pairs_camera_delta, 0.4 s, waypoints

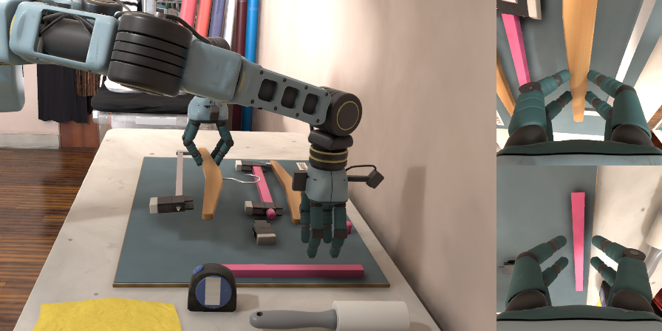R 118 126 992, -5 95 31, 10 31 -94, 34, tips 19 -25 131, 19 25 130, -19 26 130, -19 -26 130. L -90 -18 1305, -5 96 28, -98 1 -21, 21, tips 19 18 131, 19 -19 131, -19 -17 131, -19 16 131. Base. Camera 491, 5 -95 -31

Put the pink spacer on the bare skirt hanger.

R: position x=-2 y=+38 z=+13 rotation rx=+0.0 ry=+0.0 rz=-0.1 grip=-4 thumb thumb_x=+0 thumb_y=+0 thumb_z=+1 index index_x=+0 index_y=+0 index_z=+1 middle middle_x=+0 middle_y=+0 middle_z=+1 ring ring_x=+0 ring_y=+0 ring_z=+1 | L: position x=+0 y=-1 z=+0 rotation rx=-0.5 ry=+0.0 rz=+0.0 grip=-15 thumb thumb_x=+0 thumb_y=-26 thumb_z=-12 index index_x=+0 index_y=+41 index_z=-27 middle middle_x=+0 middle_y=+40 middle_z=-27 ring ring_x=+0 ring_y=-39 ring_z=-26 | base forward=+0 left=+0 turn_left=+0.0
